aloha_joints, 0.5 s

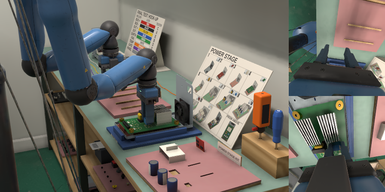R joints -31 6 95 0 -101 31, 417 -17 76, 0 0 -100, 0 -100 0, 27. L joints 7 -8 122 0 -113 -97, 368 252 137, 0 0 -100, 100 0 0, 50. Torso joints 729. Base. Camera -138 -1462 704, 33 88 -33, 93 -36 -3
[0.123, -0.145, 2.121, -0.001, -1.977, -1.694, 0.53, -0.535, 0.100, 1.662, -0.003, -1.765, 0.538, 0.28, 0.729, 0.000, 0.000, 0.000]

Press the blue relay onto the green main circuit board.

[0.123, -0.145, 2.122, -0.001, -1.977, -1.694, 0.53, -0.533, 0.102, 1.643, -0.002, -1.747, 0.536, 0.15, 0.729, 0.000, 0.000, 0.000]
